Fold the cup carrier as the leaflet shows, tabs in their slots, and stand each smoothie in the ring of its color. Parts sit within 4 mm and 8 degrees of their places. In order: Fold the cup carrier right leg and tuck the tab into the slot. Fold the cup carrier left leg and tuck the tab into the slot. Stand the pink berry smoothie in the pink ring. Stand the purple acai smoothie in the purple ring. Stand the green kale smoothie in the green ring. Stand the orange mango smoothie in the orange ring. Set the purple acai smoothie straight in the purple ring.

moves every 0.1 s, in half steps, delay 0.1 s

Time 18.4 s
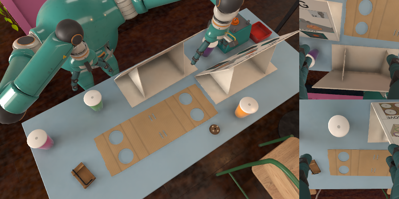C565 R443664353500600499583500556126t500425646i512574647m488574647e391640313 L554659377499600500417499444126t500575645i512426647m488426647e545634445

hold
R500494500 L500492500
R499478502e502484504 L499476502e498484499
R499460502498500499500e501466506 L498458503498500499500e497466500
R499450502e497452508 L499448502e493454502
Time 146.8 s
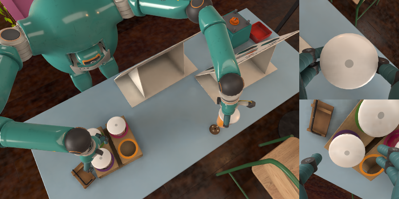C565 R446700288499600501531500595095t500443646i512555646m488556647e374641303 L573695325527596492469500405065t500542645i512460642m488460642e541629403

R501544498 L397496466
R498542499 L395496469
R499540502 L395496469
R500532500 L395496469
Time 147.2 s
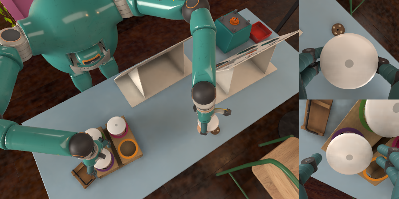C565 R447709287500600500531500595095t500443646i512555646m488556647e374645303 L551695318527596492469501405065t500542645i512460642m488460642e536625397

R500522500 L397498470
R499512502 L394498470e461488459
R500504500 L395498469e453486456
L397498470
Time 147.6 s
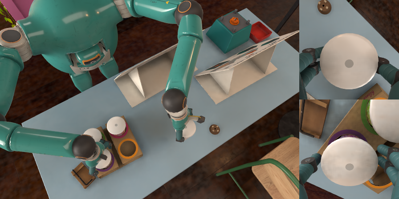C565 R447714287500600500531500595095t500443646i512555646m488556647e374648302 L525694311526596492469501405065t500542645i512460642m488460642e526622386

L405498472
L422496477497500500500t500480496i500518496m500517496
L440498483
L466498491
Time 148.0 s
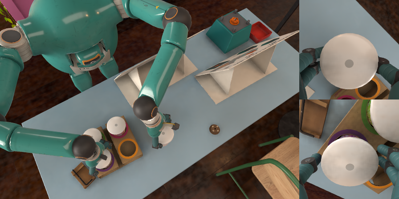C565 R447714287500600500531500595095t500443646i512555646m488556647e374648302 L507694306527596492469500405065t500542645i512460642m488460642e519622380

L490498497
hold
L500498500
Rt500505500i500495500m500497500
Rt500506500m500496500
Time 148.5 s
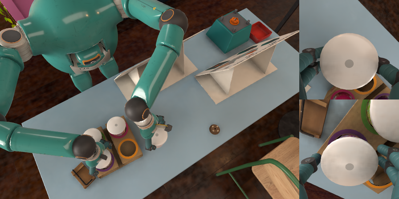C565 R447714287500600500531500595095t500443646i512555646m488556647e374648302 L503694305526596491469500405065t500542645i512460642m488460642e517622378

Ri500495500
Ri500495500m500496500
Ri500495500m500496500
Ri500495500m500496500
Rt500502500i500495499m500496500
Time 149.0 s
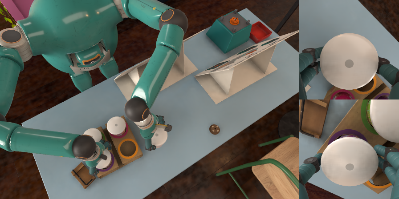C565 R447714287500600500531500595084t500449646i512549646m488551647e374648302 L503694305526596491469500405065t500542645i512460642m488460642e517622378

Rt500503500i500495497m500496500
Rt500504500i500495496m500496500
Ri500494493m500495498 Li500517497
Rt500503500i500495494m500495497
Rt500503499i500501501m500495494
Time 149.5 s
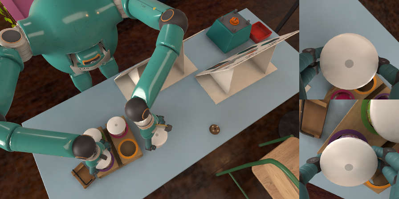C565 R447714287500600500531500595072t500453646i512540640m488543645e374648302 L503694305526596491469500405065t500542645i512460642m488460642e517622378

Rt500499499m500495493
Rt500499500i500499502m500498497
Rt500507500i500491497m500495502
Rt500518499i500485495m500490503
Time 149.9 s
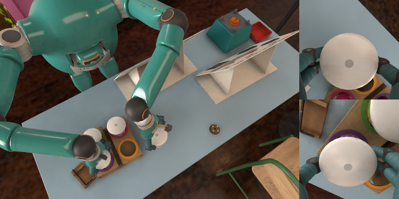C565 R447714287500600500531500595072t500452645i512541642m488541640e374648302 L503694305526596491469500405065t500542645i512460642m488460642e517622378

Rt500525497i500483495m500485501
R500496500t500522497m500485499
R498494499t500521497i500482493m500483496
hold
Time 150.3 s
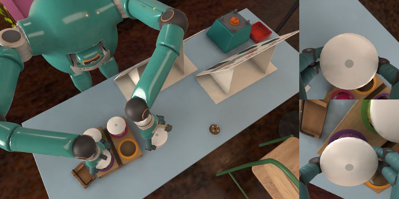C565 R447714287500600500531500595065t500457645i512540641m488540644e374648302 L503695305526596491469500405065t500542645i512460642m488460642e517622378

R498496499
R498502499
R498508499
R500508500
